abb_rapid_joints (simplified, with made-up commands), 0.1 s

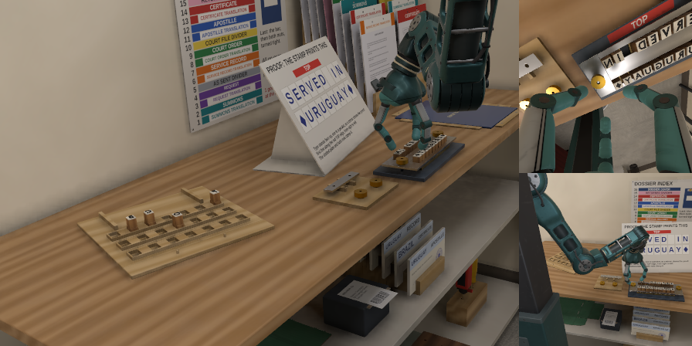R joints 57 18 94 34 -109 101, 326 -305 88, -12 -7 -99, -82 -56 14, 61, tips 0 -39 153, 34 19 152, -34 19 153. Torso joints 724. Base. Camera -237 947 519, 59 -74 -34, -80 -60 -8
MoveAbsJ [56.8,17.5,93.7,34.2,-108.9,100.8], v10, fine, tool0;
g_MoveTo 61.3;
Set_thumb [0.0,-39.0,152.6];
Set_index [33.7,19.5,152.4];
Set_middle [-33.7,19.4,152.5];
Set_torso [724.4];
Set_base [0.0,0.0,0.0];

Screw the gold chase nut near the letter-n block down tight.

MoveAbsJ [57.9,18.9,89.1,38.9,-108.6,96.0], v200, fine, tool0;
g_MoveTo 41.2;
Set_thumb [0.0,-28.5,152.6];
Set_index [25.1,14.2,152.3];
Set_middle [-24.6,14.4,152.5];
Set_base [-0.1,0.0,0.0];
